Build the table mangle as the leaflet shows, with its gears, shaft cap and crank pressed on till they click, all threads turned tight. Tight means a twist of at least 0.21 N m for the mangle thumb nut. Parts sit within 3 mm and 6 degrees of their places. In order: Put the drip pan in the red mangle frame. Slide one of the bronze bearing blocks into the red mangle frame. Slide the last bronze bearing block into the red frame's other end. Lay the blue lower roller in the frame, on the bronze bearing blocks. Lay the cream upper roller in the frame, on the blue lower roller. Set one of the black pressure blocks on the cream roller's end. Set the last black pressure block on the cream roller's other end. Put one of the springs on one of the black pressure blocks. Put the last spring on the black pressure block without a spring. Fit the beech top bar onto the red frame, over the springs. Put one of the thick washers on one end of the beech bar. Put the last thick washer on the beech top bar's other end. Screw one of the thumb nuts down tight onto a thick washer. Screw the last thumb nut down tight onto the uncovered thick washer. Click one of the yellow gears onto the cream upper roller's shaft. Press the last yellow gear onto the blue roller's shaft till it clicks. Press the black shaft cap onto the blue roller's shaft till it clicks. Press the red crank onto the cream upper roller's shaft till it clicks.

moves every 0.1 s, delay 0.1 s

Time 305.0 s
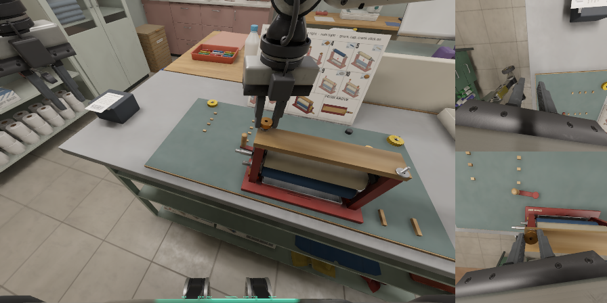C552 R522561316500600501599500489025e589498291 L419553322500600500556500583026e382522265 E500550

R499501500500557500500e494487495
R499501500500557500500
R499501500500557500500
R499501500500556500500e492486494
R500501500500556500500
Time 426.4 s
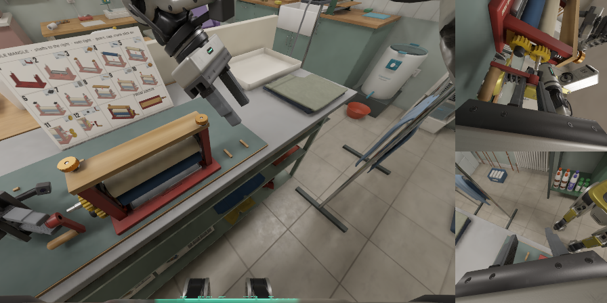C552 R509552314562576482471500404056e538495293 L420582269598489483492402520023e373533231 E500550

hold
L500500500500500500500
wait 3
L505500504
L509499508
L509499507
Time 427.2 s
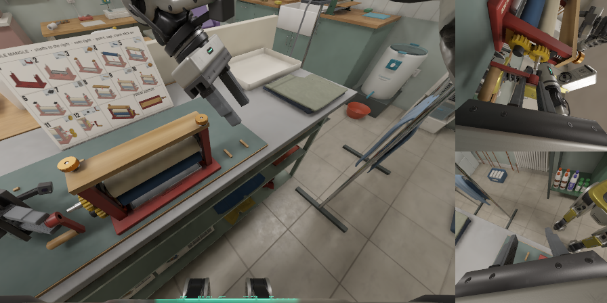C552 R509552314562576482471500404056e538495293 L420582270598488483492403521023e373534232 E500550

L506500505
L505500504
L506500505
L504500503
hold
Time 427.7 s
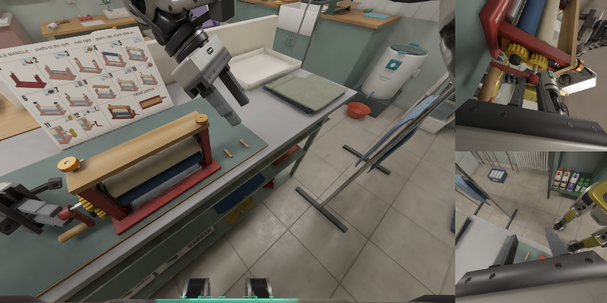C552 R509552314562576482471500404056e538495293 L424582273598488483492403521023e373536233 E500550

hold
L503500502
L506500504
L507499506
L509499507
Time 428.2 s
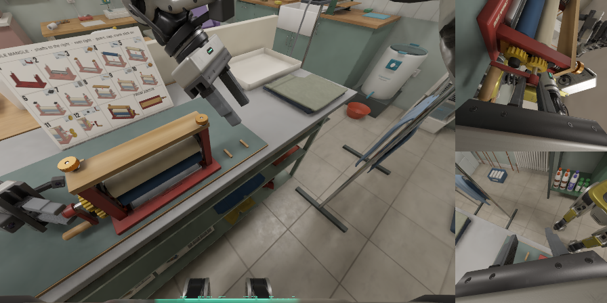C551 R509552314562576482471500404056e538495294 L425582274598488483491403521023e373537233 E500550

L512499509
L514499511
hold
hold
hold
